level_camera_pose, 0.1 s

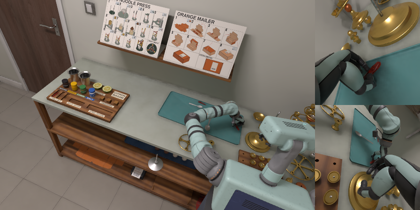R 709 933 691, 1 100 -1, -55 1 83, 10, tips 14 24 91, 15 55 92, 5 37 63. L 641 1041 892, 1 100 0, -99 0 -15, 2, tips 15 -27 90, 16 -48 91, 5 -37 59. Base. Camera 1056, 7 70 71, 100 -9 0
R677733423501600499445501583010t500500500i500500500m500500500 L660760473501600500401500485002t500500500i500500500m500500500 B500500500

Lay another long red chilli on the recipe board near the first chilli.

L655756470500600499400500494000t501496499i501504499m500500498
